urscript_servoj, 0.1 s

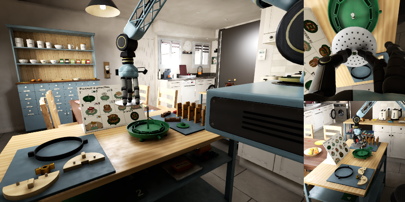R joints 7 38 21 101 -18 44 -135, 731 96 219, 0 1 -100, -92 39 0, 15, tips 0 -20 175, 30 95 176, 0 19 178, -30 96 176. Torso joints 610. Camera 8 475 360, 79 -58 -19, -59 -81 -2
servoj([0.1269, 0.6700, 0.3623, 1.7548, -0.3145, 0.7718, -2.3489])
rq_move(230)
set_thumb([0.000, -0.020, 0.175])
set_index([0.030, 0.095, 0.176])
set_middle([0.000, 0.019, 0.178])
set_ring([-0.030, 0.096, 0.176])
set_torso([0.610])

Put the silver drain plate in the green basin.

servoj([0.1390, 0.6713, 0.3582, 1.7627, -0.3204, 0.7658, -2.3592])
rq_move(255)
set_thumb([0.000, 0.008, 0.160])
set_middle([0.000, -0.027, 0.150])
set_ring([-0.030, 0.095, 0.176])
